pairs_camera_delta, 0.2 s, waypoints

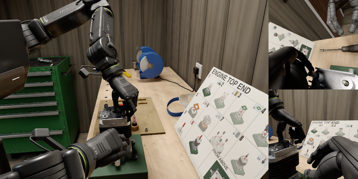R -63 130 476, -2 31 95, 85 -49 18, 11, tips 13 27 105, 18 51 105, 3 51 105, -10 52 102, -23 53 92. L -30 77 585, 1 93 37, -77 -22 59, 7, tips 14 -25 90, 15 -54 92, 5 -36 61, -8 -34 53, -18 -33 47. Base. Camera 462, -4 -94 -35

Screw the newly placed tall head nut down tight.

R: position x=+0 y=+0 z=+0 rotation rx=-0.1 ry=+0.0 rz=+0.0 index index_x=+0 index_y=+1 index_z=+0 middle middle_x=+0 middle_y=+0 middle_z=+0 ring ring_x=+0 ring_y=+0 ring_z=+0 little little_x=+0 little_y=+0 little_z=+0 | L: position x=+2 y=-3 z=+0 rotation rx=-1.6 ry=-33.8 rz=-13.8 grip=-1 thumb thumb_x=+0 thumb_y=+1 thumb_z=-1 index index_x=+0 index_y=+1 index_z=+0 middle middle_x=+0 middle_y=+0 middle_z=+0 ring ring_x=+0 ring_y=+0 ring_z=+2 little little_x=+0 little_y=+0 little_z=+1 | base forward=+0 left=+0 turn_left=+0.0
